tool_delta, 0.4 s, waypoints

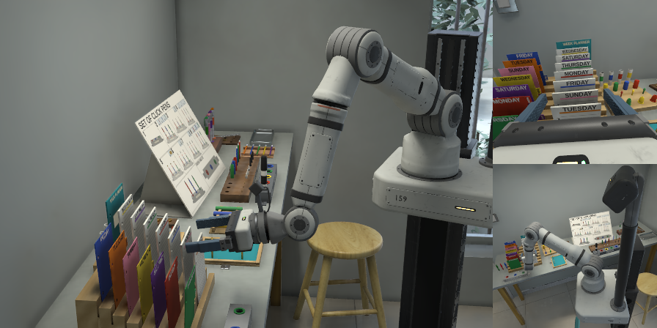R -107 591 1282, -98 17 11, 11 0 99, 110. Base. Camera 1531, 0 32 95, 100 0 0

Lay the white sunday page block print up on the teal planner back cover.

R498501526500500500500 B500500500
